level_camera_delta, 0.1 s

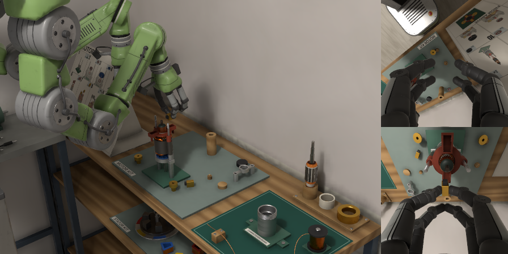R -76 713 1483, 21 96 17, -62 0 79, 6, tips 19 -9 146, 18 13 146, -18 5 145, -18 -5 145. L -230 685 1587, 1 100 0, -1 0 100, 33, tips 18 25 146, 18 -24 146, -18 -25 147, -18 24 147. Base. Camera 927, -2 46 89, 100 5 0

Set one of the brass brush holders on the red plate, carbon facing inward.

R494516502499503501494t500518490i500472485m500476485r500526484 L501501501500500500500t500501500i500499500m500501500r500499500 B500500500
